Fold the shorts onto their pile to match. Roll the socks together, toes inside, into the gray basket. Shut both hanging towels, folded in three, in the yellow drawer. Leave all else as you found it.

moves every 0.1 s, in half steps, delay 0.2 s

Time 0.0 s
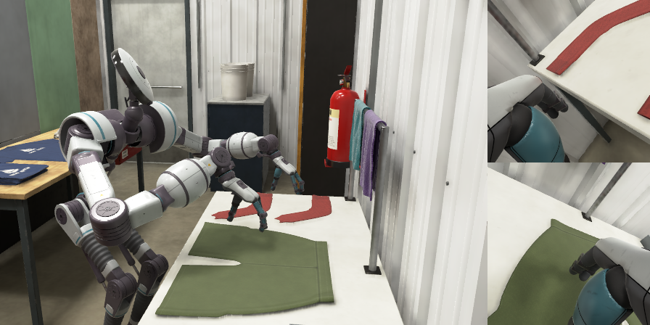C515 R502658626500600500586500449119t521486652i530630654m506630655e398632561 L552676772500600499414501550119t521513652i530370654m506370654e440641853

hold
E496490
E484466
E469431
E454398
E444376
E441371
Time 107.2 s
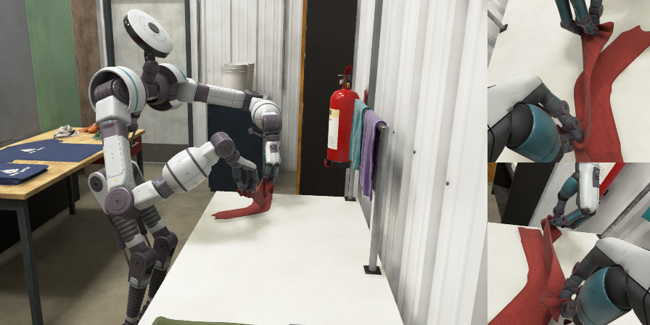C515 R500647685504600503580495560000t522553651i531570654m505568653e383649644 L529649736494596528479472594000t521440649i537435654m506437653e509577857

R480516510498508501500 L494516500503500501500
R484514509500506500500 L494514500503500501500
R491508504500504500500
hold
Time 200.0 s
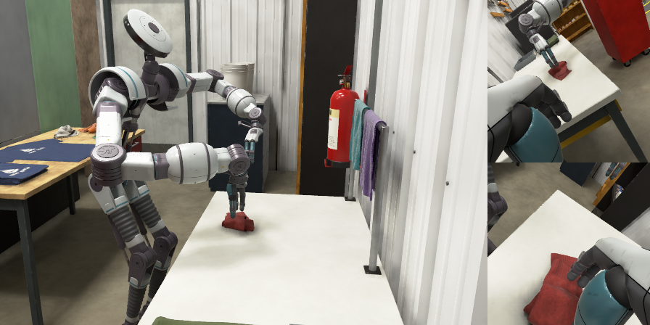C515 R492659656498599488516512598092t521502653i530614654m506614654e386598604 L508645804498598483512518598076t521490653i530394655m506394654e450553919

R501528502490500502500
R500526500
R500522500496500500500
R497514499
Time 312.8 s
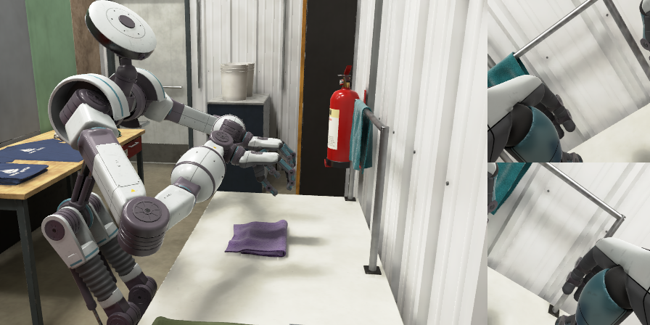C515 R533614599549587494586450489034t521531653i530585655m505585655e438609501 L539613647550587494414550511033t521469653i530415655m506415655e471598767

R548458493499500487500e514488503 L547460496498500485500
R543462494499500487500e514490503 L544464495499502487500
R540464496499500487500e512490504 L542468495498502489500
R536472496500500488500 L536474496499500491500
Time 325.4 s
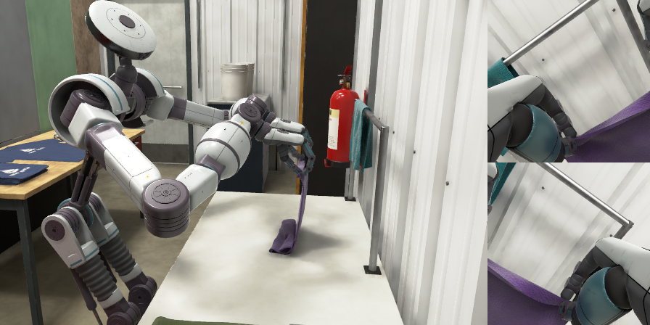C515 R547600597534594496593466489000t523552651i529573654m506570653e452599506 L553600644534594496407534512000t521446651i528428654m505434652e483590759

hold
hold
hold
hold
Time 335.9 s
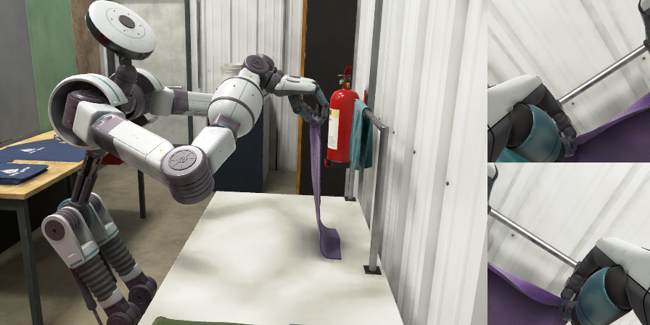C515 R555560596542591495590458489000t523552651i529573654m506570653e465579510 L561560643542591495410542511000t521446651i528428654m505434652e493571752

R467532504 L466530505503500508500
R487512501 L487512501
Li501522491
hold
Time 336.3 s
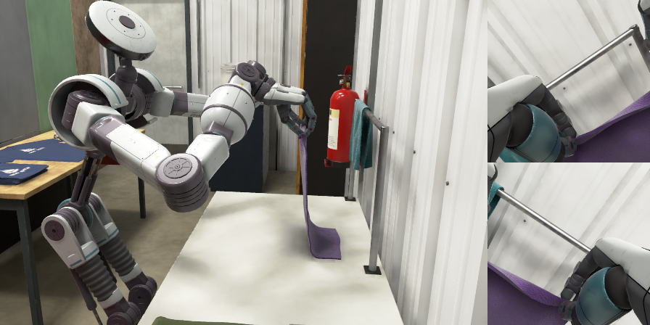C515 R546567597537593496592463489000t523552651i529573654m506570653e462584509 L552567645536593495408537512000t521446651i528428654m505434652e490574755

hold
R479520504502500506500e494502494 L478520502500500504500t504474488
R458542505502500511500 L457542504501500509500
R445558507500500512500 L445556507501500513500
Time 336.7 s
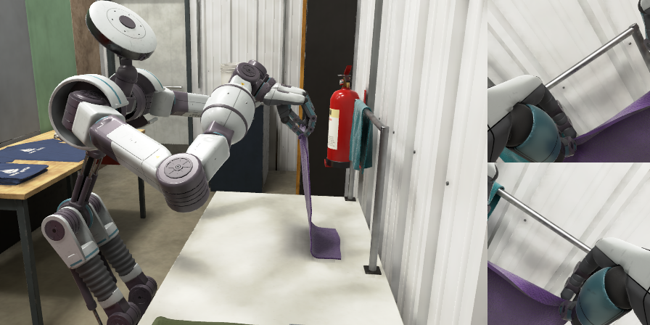C515 R546568597536593496592464489000t523552651i529573654m506570653e462583509 L553568644536593495407536512000t521446651i527429654m506434652e490574755

R445556507500500512500 L448556507501500513500m501506497
R448556505501500513500 L448556507501498513500
R451558505501500513500 L448560505503500512500e484518515
R451558505501500513500 L451558505502500511500e484516515
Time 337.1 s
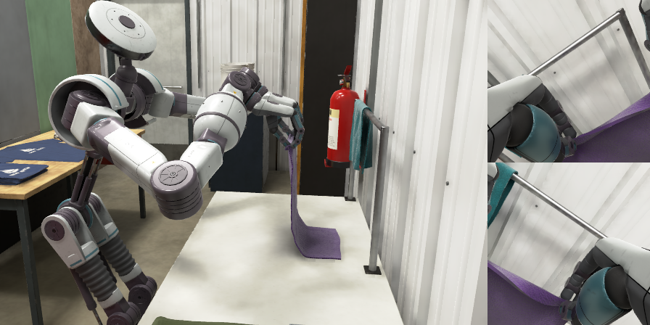C515 R535579598529596497595471488000t523551651i529573654m506570653e459588507 L542579646528596496405528512000t521446651i527429654m506434652e488578758

R449558506500500512500 L452558507502500511500
R449560506501500513500 L449558506501500513500
R454554506500500512500e481520493 L451554505501500513500
R456554505500500512500e481518493 L456552505501500513500
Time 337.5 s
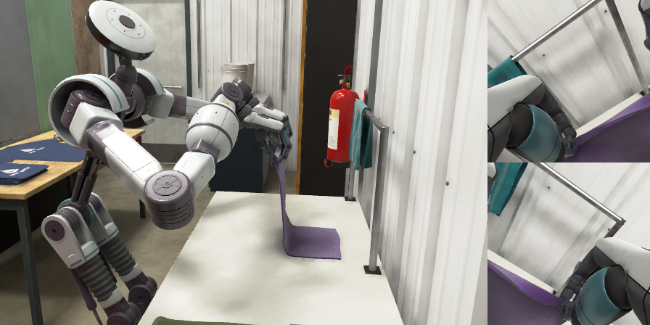C515 R525591600521598498597479488000t523551651i529573654m506570653e455594505 L531591647521598497403521512000t521446651i527429654m506434652e484582761

R457552506500500512500e480520494 L456552505503500512500
R458552505501500513500e480524499 L458550505502500511500
R458548505501500513500e482524497 L458550505500500512500
R458552505501500513500e481526496 L458552505501500513500
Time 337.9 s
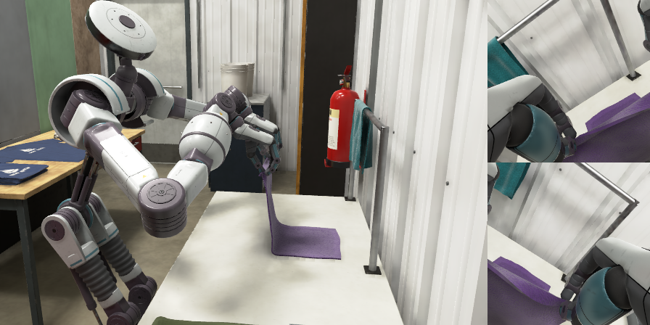C515 R516602601513599498598487488000t523551651i529573654m506570653e450598504 L522602648513599498402513512000t521446651i527429654m506434652e481587763

R460548504500500512500e482522497 L461548506501500513500
R462546503500500512500e481520496 L463544505502500511500
R464546504502500511500 L462544503502500511500
R464544504503500512500 L463544502502500511500
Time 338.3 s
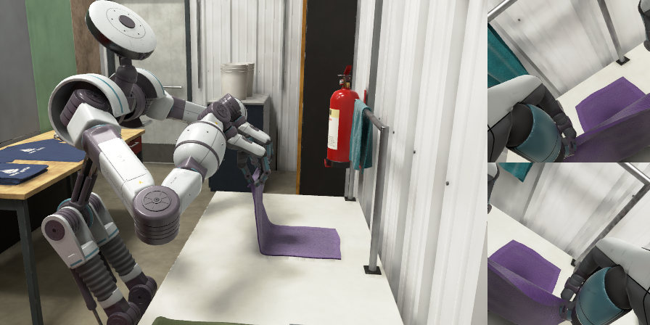C515 R507612602505600499599495488000t523551651i529573654m506570653e446603503 L513612649505600499401505512000t521446651i527429654m506434652e478591764

R464544504501500513500 L464544504501500513500
R466544505500500512500 L466544505501500513500
R467544507500500512500 L467542504502500511500
R467542504502500511500 L467544504502500511500e487512509
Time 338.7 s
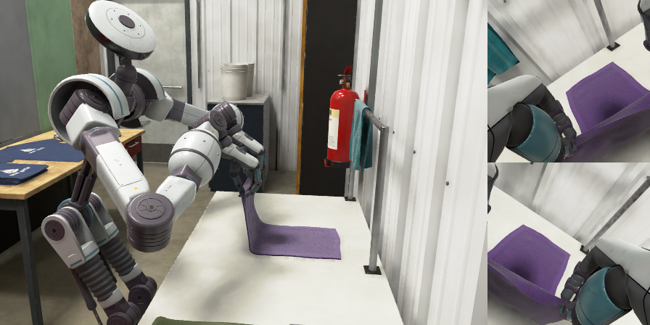C515 R499621603497600501599503488000t523551651i529573654m506570653e442608503 L505621650497600500401497512000t521446651i527429654m506434652e475595766

R468540502502500511500 L467542504502500511500
R468542502501500509500m500492497 L467542504502500511500
R469540503501500509500 L469538503501500509500
R481526503500500507500t502527488 L482524502
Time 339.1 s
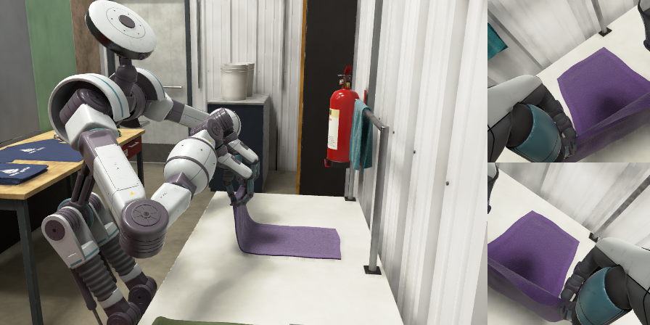C515 R492630604490599502599510488000t523551651i529573654m506570653e438612502 L498629651490599502401489512000t521446651i527429654m506434652e472598767

L494510502499500503500
hold
hold
hold
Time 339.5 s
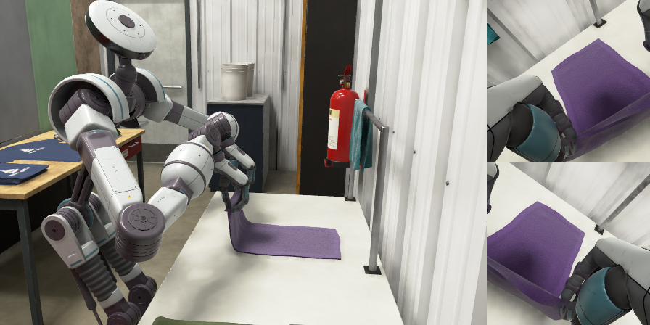C515 R489634604486599502598514488000t523551651i529573654m506569653e435614502 L495634652486599502402486512000t521446651i527429654m506435652e470600768

R512502500501500502500e505492497 L512502500501500502500
R525504498 L525504498500500504500
R536506496500500504500 L535506499500500504500
R538508497500500504500 L538508500500500504500
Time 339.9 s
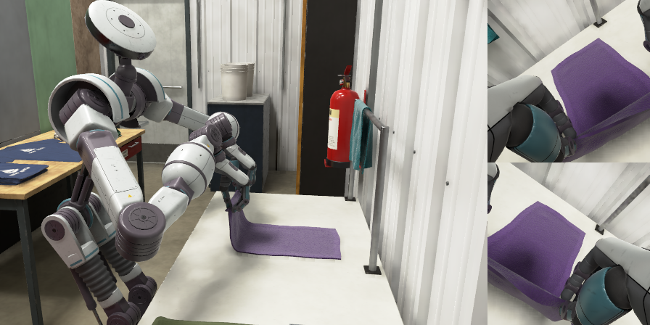C515 R490634604486599502598515488000t523551651i529573654m506569653e435614502 L496634652486599502402485512000t521446651i527429654m506435652e470600768

R540510496502500506500 L539510499500500504500
R540512496502500506500 L541512497500500504500
R543514496502500506500 L543514496500500504500
R547518496500500504500 L546518494500500507500e512498490
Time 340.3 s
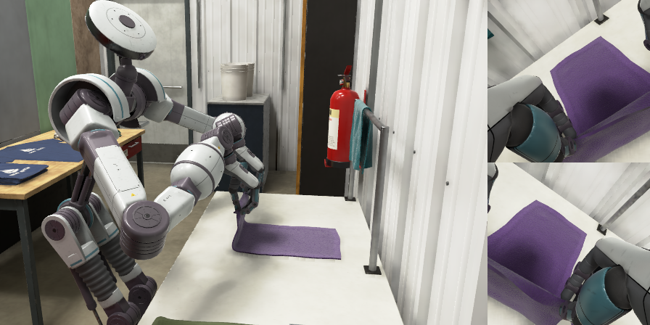C515 R498636603481598503598519488000t523551651i529573654m506569653e438613503 L504636651482598502402482512000t521446651i527429654m506435652e471600766

R551522494500500504500 L551524494500500507500
R552526493500500504500 L553528494502500506500
R554530492502500506500 L553530494502500506500
R552536493502500506500e512500511 L553534494499500506500
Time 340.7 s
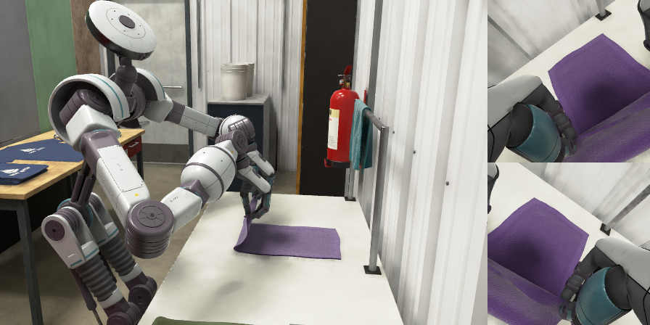C515 R507640602477597503597523488000t523551651i529573654m506569653e440614505 L513640650477597503403477512000t521446651i527429654m506435652e473600764

R551538494502500506500e512500511 L551538494499500506500
R549540495500500504500 L547540496500500504500
R544542495500500504500 L544542495500500504500
R542544495500500504500 L542544495500500504500
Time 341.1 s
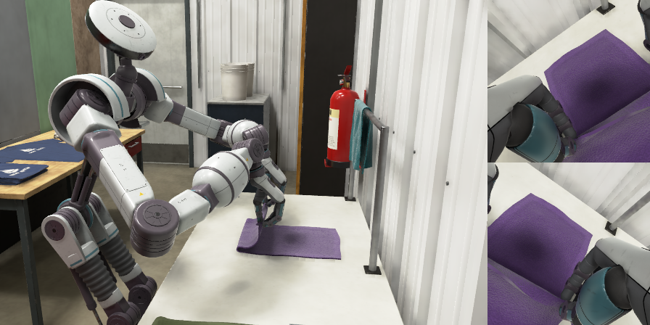C515 R517647601472596504595528489000t523551652i529572654m506569653e443614508 L524647649472596503405472512000t521446651i527429654m506435652e475602760

R536544493500502504500 L537544495500498504500
R534542495 L532542498
R528538496501500502500 L527540497499500503500e504506488
R525534498501500502500 L525536498
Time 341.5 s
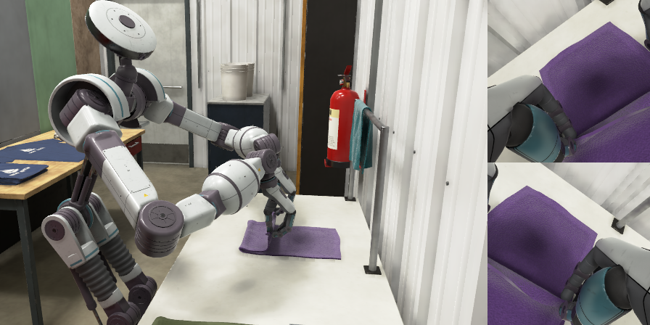C515 R526656600468595504594532488000t523550652i529572654m506569653e445616512 L532655648469595504406468512000t521446651i527429654m506435652e477605756

R521534496499500503500 L522532498501500502500
R519534497 L518532498501500502500
R518530498 L517530496
R513526499500500500500 L516526499
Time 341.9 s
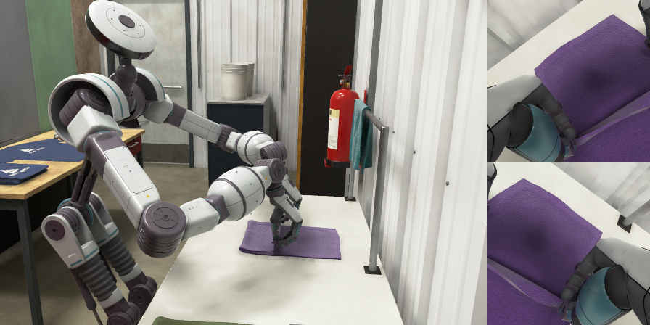C515 R530663599466594504593534488000t523550652i529572654m506569653e446618514 L536663647467594504407466512000t521446651i527429654m506435652e478607753

R508516497 L509518499500500500500
R503506498
L500500500
hold
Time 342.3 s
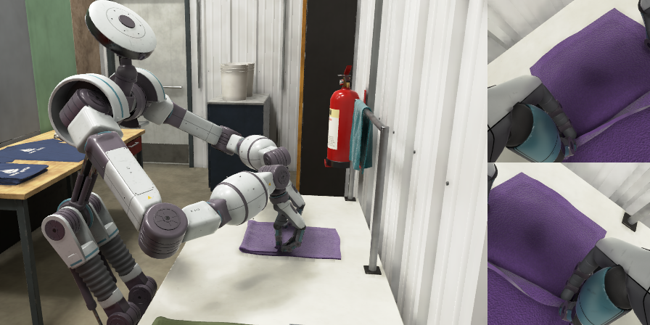C515 R533667599466594504593534488000t523550652i529572654m506569653e446619516 L539667647466594504407466512000t521446651i527429654m506435652e478609751

hold
R498500497499500491500t502525489i500481493m501493497 L499500498498500489500t504477490i502520493m500505498
R498500494499500479500t500513496i501488497m500497499e478500476 L498498497497500481500t502489496i502512496m500501500
R496500493498500475500t499496501i501499500m500504501 L496498498495500474500t500507501i501500500m500493502
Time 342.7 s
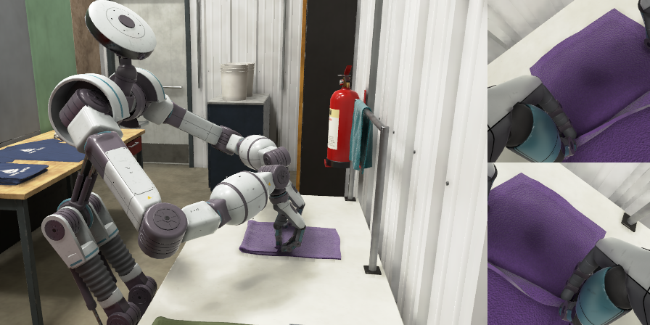C515 R533667599467594504594533488000t523550652i529572654m506569653e446619516 L539667647467594504407466512000t521446651i528429654m506435652e478609751

R496498498497500473500t498493501i501501500 L497498499497500473500t499508502m500495502
R500500500497500473500t498488501i500505500m500507501 L500502500497500473500t499512502i500496500m500492501
R501504502496500472500t498493501i500502500m500502500 L503504501497500473500t500507501i500497500m500498500e481506519
R502504499497500473500t499495500i500503500m500503500 L504506500496500472500t500506500i500495500m500496500
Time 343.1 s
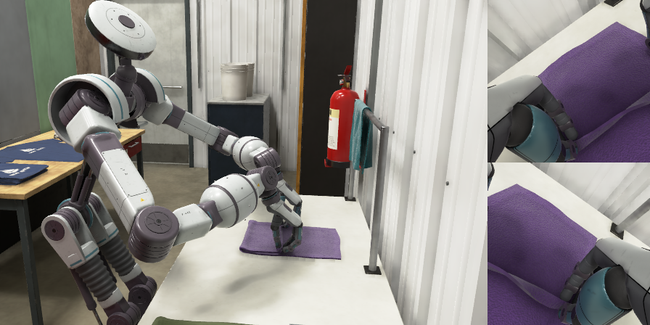C515 R533667598484599502598516488007t522545653i530573654m506573654e441620512 L539667646484599502402484512003t521453653i530429654m506429654e475610755

R504502500497500473500t500499500 L503504498497500473500t500501500i500499500m500499500
R512500500498500478500t500496500i500505500m500505500 L509502499498500478500t500503500i500496500m500496500
R518502498498500485500t500496500i500505500m500505500 L518500498498500485500t500507500i500494500m500494500
R525502498499500491500 L525502498499500491500t500508500m500494500
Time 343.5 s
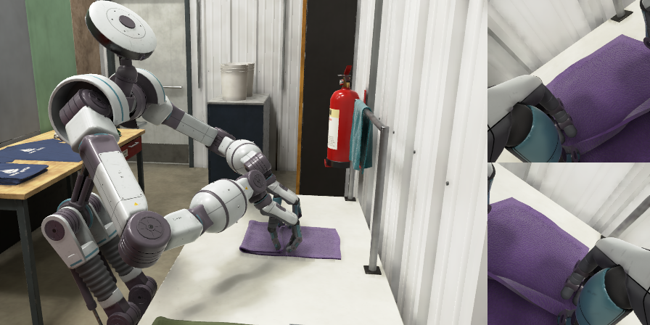C515 R535668598502600500599498488018t521539653i530576654m506577654e436623509 L541668646502600500401502513014t521460653i530425654m506425654e471612758

R528504496 L531502497500500496500
R530502495e513492506 L531502497t501503500
R530500495t501500500e515490505 L531500497t501501500
R531496497 L528498496t501500500
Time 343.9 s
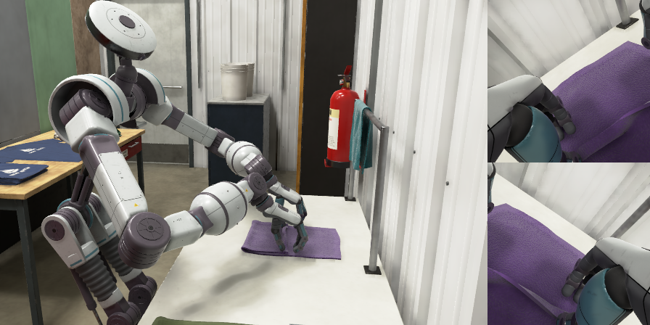C515 R540668597508600499599492488026t521535653i530581654m506581654e435624510 L546668645508600499401508513028t521468653i530419654m506419654e470613758

R528498499 L526498495498500501500t500498500
R518496498 L518498498
R506498498500500500500 L509498499500500500500t500497499
hold
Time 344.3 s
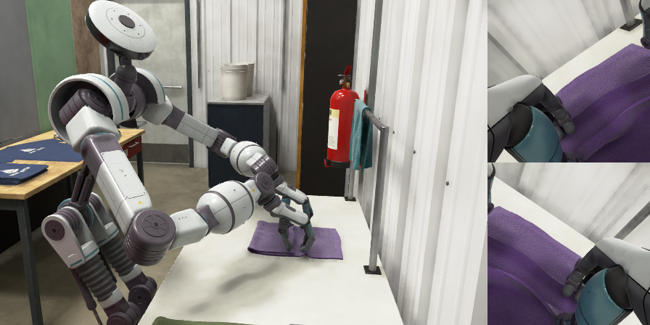C515 R546668597508600499599492488026t522535653i530581654m506581654e439622512 L552667644507600498401507512028t522468653i530419654m506419654e472613755

Lt500495499i500502500m500501500
Lt500493499i500504499m500503499
R506498498501500502500t500497500i500503500m500503500 L506498501t500493499m500502499
R521488499499500503500t500494500i500507500m500506500 L521488499499500503500t500502500i500497500m500496500e516486495
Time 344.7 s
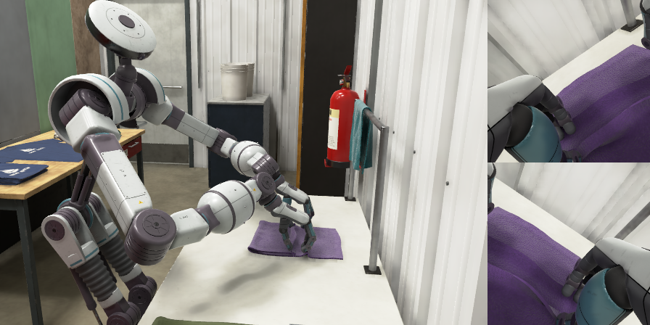C515 R546667597508600499599492488026t522535653i530581654m506581654e439622512 L552667644507600499401507513024t522464652i530420654m506419654e473613755

R539476499500500504500t500491500i500509500m500509500 L538476497500500504500t499513501i500487501m500488501
R556472498502500506500t500490500i500510500m500510500 L554472496502500506500t499518501i500483501m500485501
R566476496502500506500t500492500i500508500m500508500e546476523 L564476497502500506500t500514501
R575480495500500504500e551474527 L576480496502500506500
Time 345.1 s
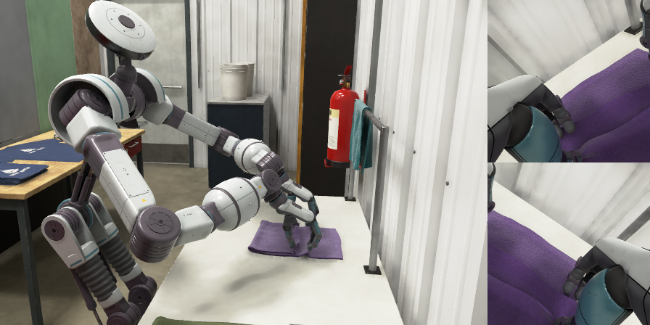C515 R551664596505600500599495488041t521527653i530589654m506589654e442621513 L557664644505600499401505513035t521469653i530414654m506412654e475611754

R579482494500500504500 L582482498500500504500
R579488494500500504500 L580490499499500506500
R574490493500500504500 L575492499e529484464
R565494494 L565494498499500503500e528484466
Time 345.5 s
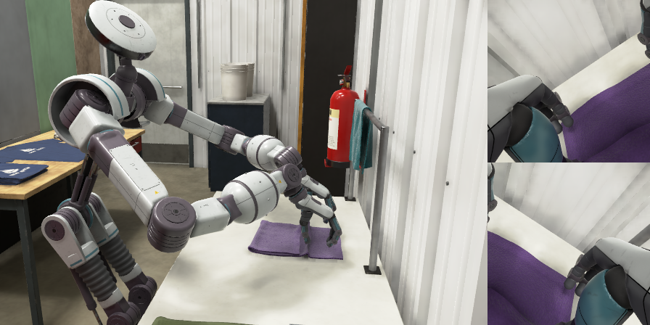C515 R566661595501600500599499488054t521521653i530595654m506595654e452616519 L572660643501600500401501513053t521479653i530405655m506405655e482607747

R551496494501500502500 L549496499501500502500e520488473
R527500497500500500500 L526500500e512496485
hold
R498500501
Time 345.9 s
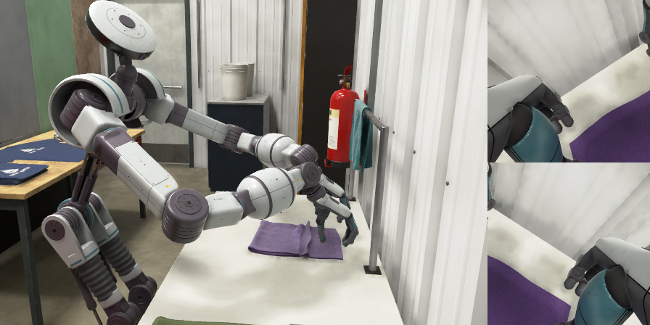C515 R578660594498600501599502488054t521521653i530595654m506595654e460613525 L584659643498600500401498513054t521479653i530405655m506405655e488604740

hold
hold
hold
hold
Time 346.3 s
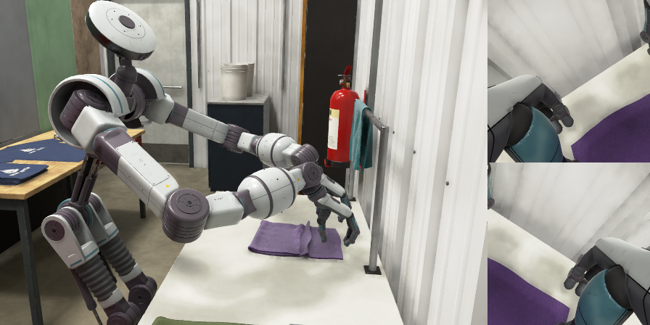C515 R578659594499600500599501488054t521521653i530595654m506595654e461613526 L584659643498600500401498513054t521479653i530405655m506405655e488604739

R500502500 L500502500
hold
hold
hold
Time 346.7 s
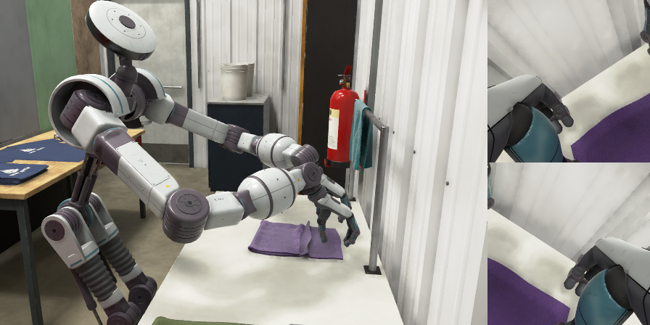C515 R578660594499600500599501488054t521521653i530595654m506595654e461613526 L585660643498600500401498513054t521479653i530405655m506405655e488604739

R511520498 L511520495
R520540494 L518538491
R516550495501500502500 L515548493
R508542497 L508540497
R500528500 L503528501500500500500
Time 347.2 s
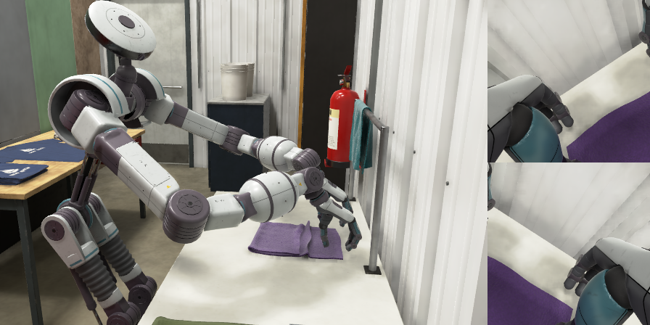C515 R581665593498600500599502488054t521521653i530595654m506595654e461614527 L586665642498600500401498513054t521479653i530405655m506405655e488606737

R498520501 L497520499
R500512500 L497512499
R499510498t500502500i500499500m500498500e499496498 L497510499t500497500i500502500m500502500
R497506499t500503500m500499500 Lt500496500i500501500m500501500
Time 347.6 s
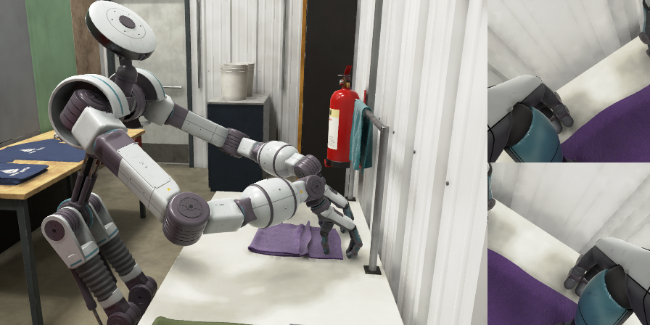C515 R581670593498600501599502488054t521521653i530595654m506595654e460616529 L587670642498600500401498513054t521479653i530405655m506405655e488608735

R494506499t501508500i500496500m500498500 L496510500t501491499i500504499m500502499
Rt500503500i500498500m500498500 L494510502t501483498i500510499m500505499
R494506499t500504500i500495500m500495500 L492508503t502480496i500512498m500506498
R496506500498500501500t500503500i500496500m500495500 L494508502t502474493i500516497m500509498
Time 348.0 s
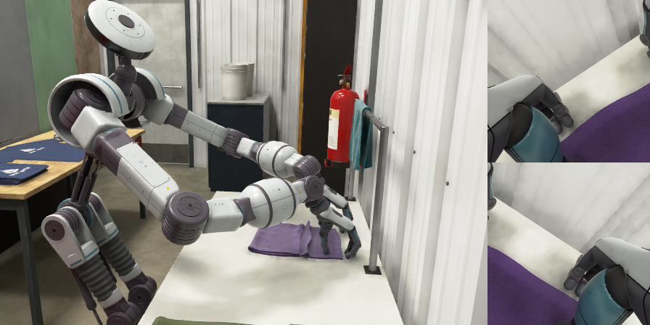C515 R580671594498600501599502488048t521525653i530593654m506593654e460616529 L586670642498600500401498513047t521475653i530407654m506407654e487608735

R494506499t500503500i500496500m500495500 L496508500t502475492i500516496m500510498
R494506499t500503500i500496500m500495500 L496504500501500502500t502482495i500514497m500509499
R493506500t500503500i500496500m500495500 L496502500t501489497i500510498m501508499
R493506500501500502500t500503500i500495500m500495500 L494502502t501492498
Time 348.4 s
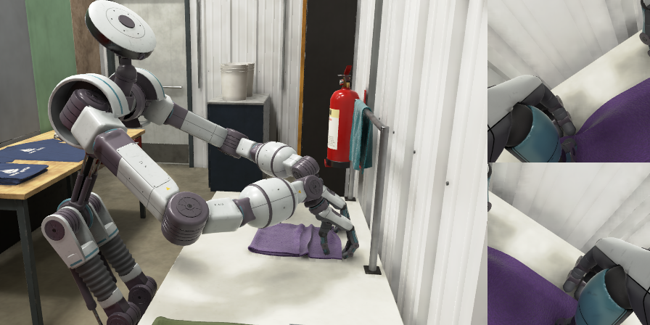C515 R579671594497600500599503488040t522528653i530589654m506587654e460616528 L585671642498600500401498513006t523448647i530424651m506418652e487609736

R493506500t500503500i500495500m500495500 L494504502t501493498m500504500
R493506500t500503500i500495500m500496500 L494504502t500494499i499509498
R493506500t500503500i500495500m500496500 L494504502499500503500t500493498i499511498m500503500
R493506500499500503500t500503500i500495500m500496500 L492504503t500492498m500504500
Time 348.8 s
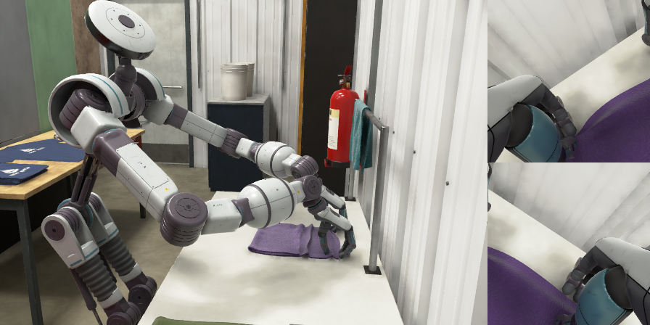C515 R578671594497600501599503488029t522533653i530584655m506581654e459616528 L584670642497600500401497513001t523446648i530424652m506424652e486609737

R493506500i500495500m500495500 L492506503t501488496i500514496m500505499
R494508502499500503500t499502501i500494500m500496500 L494506502502500503500t501485495i500516495m500506499
R491508501499500503500t499504501i500494500m500495500 L494506502t502483493i500518494m500506498
R491508501500500504500i500494500m500496500 L494508502500500504500t502481492i500519493m500506498
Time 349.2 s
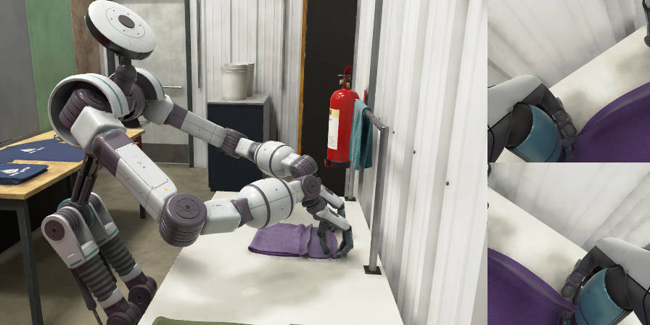C515 R577670594496600501599504488020t522537653i530579655m506576655e459616527 L583670643496600500401496513000t523446649i529425653m506427652e486609737

R491508501500500504500t500504500i500493500m500495500 L492508503t502480491i500520493m500506498
R494508502500500504500t500505500i500493500m500495500 L492508503500500504500m501506498
R494508502499500506500i500492499m500495500 L492508503503500505500t502480491i499521492m501506498
Rt500505500i500491499m500494500 Lt502479491m500506498
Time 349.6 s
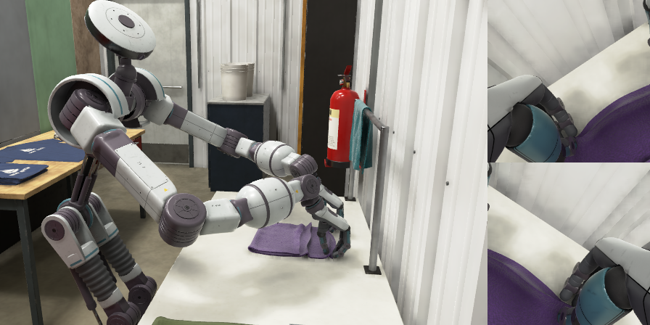C515 R575670594495600501599505488009t522543653i530572656m506571655e458616527 L581670642494600500401494513000t523445649i531426654m506430652e486609737

R496508500500500504500t499506500i500492499m500493499 Lt502478490m500506498
Rt499502500i500492499m500493499 Li498521492m500507497
Rt500512496i499490496m501494497
Rt501526491i499481493m501490495
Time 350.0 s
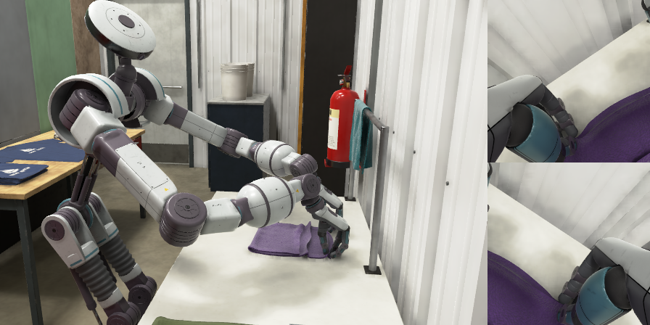C515 R575670594493600501599507488003t522544655i530567656m505566656e459616527 L581670643493600501401493513000t523445650i531427654m506431652e486609737

Rt503539484i498476489m501487493 Lt503477489m501507497
Rt503541482i498475488m501487493 Li499521491
R501508502
Rt503540483i497474488
